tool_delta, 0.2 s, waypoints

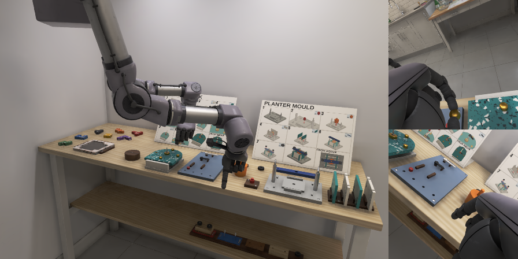R 120 433 872, -12 99 0, 23 3 97, 72, tips 15 -13 123, 26 105 125, 5 43 74, -11 40 66, -27 37 59. L -60 401 1124, -17 99 -1, -2 1 100, 2, tips 15 -33 108, 22 -56 109, 5 -45 63, -12 -43 55, -28 -40 51. Base. Camera 511, 1 28 96, 100 -2 0

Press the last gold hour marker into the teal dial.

R500500500499501500499i500500500m500500500r500501500l500500500 L500500500498499500498t501494498i500507496m500500500r500500500l500501500 B480515622
